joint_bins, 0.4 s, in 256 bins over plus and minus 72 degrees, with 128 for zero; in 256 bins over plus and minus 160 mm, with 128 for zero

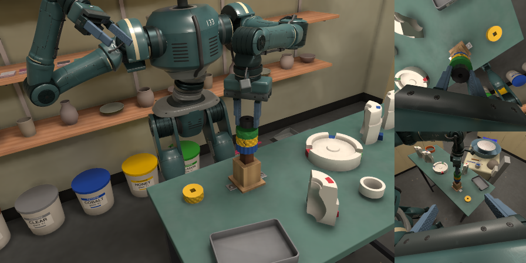R joints 36 70 35 131 -60 102 -4, 284 -288 417, 56 54 -63, 80 -55 24, 110. L joints 94 2 -82 65 -90 99 -166, 513 -33 205, 0 -1 -100, -75 -66 1, 38. Torso joints 449. Base. Camera 1102 -405 580, -81 31 -50, 40 91 -8

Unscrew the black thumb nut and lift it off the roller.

128 128 128 128 128 128 128 255 128 128 128 128 128 128 140 72 128 128 128 128
